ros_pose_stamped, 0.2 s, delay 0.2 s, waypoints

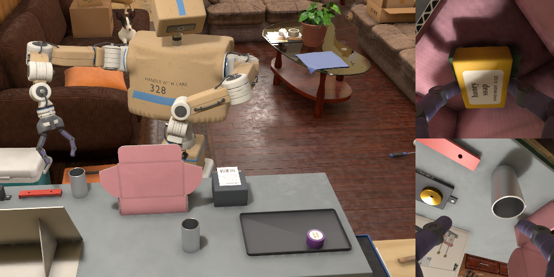R 500 -318 163, 31 31 -90, -71 70 0, 75, tips 0 -46 146, 0 46 147. L 475 53 53, 34 -17 -93, 44 90 0, 49, tips 0 32 146, 0 -34 146. Base. Camera 1852 490 1142, -84 -17 -52, -20 98 0
right_pose: {position: {x: 0.5005, y: -0.3179, z: 0.1628}, orientation: {x: -0.375, y: 0.900, z: 0.086, w: 0.206}}
right_gripper: {position: 0.0751}
right_thumb: {thumb_x: 0.0000, thumb_y: -0.0461, thumb_z: 0.1463}
right_index: {index_x: 0.0000, index_y: 0.0455, index_z: 0.1468}
left_pose: {position: {x: 0.4754, y: 0.0530, z: 0.0530}, orientation: {x: 0.223, y: 0.956, z: -0.044, w: 0.187}}
left_gripper: {position: 0.0493}
left_thumb: {thumb_x: 0.0000, thumb_y: 0.0324, thumb_z: 0.1455}
left_index: {index_x: 0.0000, index_y: -0.0335, index_z: 0.1465}
base: {forward: 0.0000, left: 0.0000, turn_left: 0.000}

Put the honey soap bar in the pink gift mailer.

right_pose: {position: {x: 0.5005, y: -0.3183, z: 0.1626}, orientation: {x: -0.370, y: 0.901, z: 0.091, w: 0.207}}
right_gripper: {position: 0.0759}
right_thumb: {thumb_x: 0.0000, thumb_y: -0.0460, thumb_z: 0.1463}
right_index: {index_x: 0.0000, index_y: 0.0457, index_z: 0.1469}
left_pose: {position: {x: 0.4754, y: 0.0538, z: 0.0597}, orientation: {x: 0.217, y: 0.957, z: -0.044, w: 0.187}}
left_gripper: {position: 0.0724}
left_thumb: {thumb_x: 0.0000, thumb_y: 0.0484, thumb_z: 0.1457}
left_index: {index_x: 0.0000, index_y: -0.0475, index_z: 0.1467}
base: {forward: 0.0006, left: 0.0004, turn_left: 0.000}
